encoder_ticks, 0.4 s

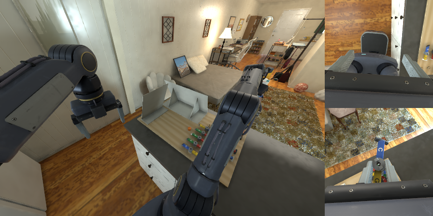R joints 63 20 -15 46 -19 59 31, 155 -852 344, -14 -63 -76, -98 22 0, 26. L joints -50 31 0 58 -13 106 48, 374 -52 407, 0 0 -100, 0 -100 0, 110. Torso joints 585. Base. Camera 41 -55 701, 62 -47 -62, -60 -80 0
2765,2275,1872,2574,1836,2720,2397,26,1477,2405,2048,2704,1898,3257,2596,110,585,0,0,2048

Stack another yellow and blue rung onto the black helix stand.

2762,2274,1869,2599,1832,2698,2406,1,1477,2405,2048,2704,1898,3257,2596,110,585,0,0,2048
